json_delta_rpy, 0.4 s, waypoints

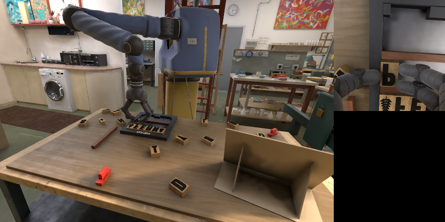R 552 -483 918, -1 -1 -100, 47 88 -2, 28, tips 0 -26 159, 15 24 160, -15 24 160. Base. Camera 1318 -522 1266, -90 23 -36, 24 97 3

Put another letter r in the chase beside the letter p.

{"arm": {"position": {"x": 23.6, "y": 29.9, "z": 20.9}, "thumb": {"thumb_x": 0.0, "thumb_y": 0.6, "thumb_z": 0.2}, "index": {"index_x": 0.0, "index_y": -0.5, "index_z": -0.1}, "middle": {"middle_x": 0.0, "middle_y": -0.1, "middle_z": -0.1}}, "base": {"forward": 0.1, "left": 0.1, "turn_left": 0.0}}
